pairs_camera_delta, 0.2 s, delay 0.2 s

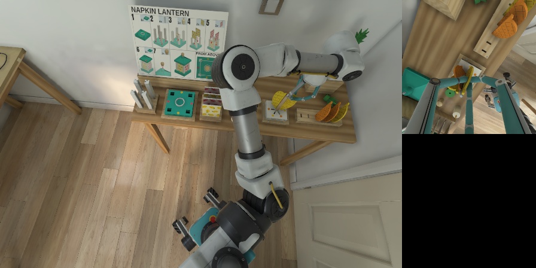R 416 -162 852, -2 33 94, -11 94 -33, 0, tips 0 -8 199, 5 4 198, -4 4 198. Base. Camera 893, 0 -36 -93

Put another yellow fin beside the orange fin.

position x=+0 y=+8 z=+18 rotation rx=+0.2 ry=+0.0 rz=+0.1 grip=+19 thumb thumb_x=+0 thumb_y=+23 thumb_z=-9 index index_x=-11 index_y=-18 index_z=-8 middle middle_x=+12 middle_y=-20 middle_z=-9 | base forward=+0 left=+0 turn_left=+0.0
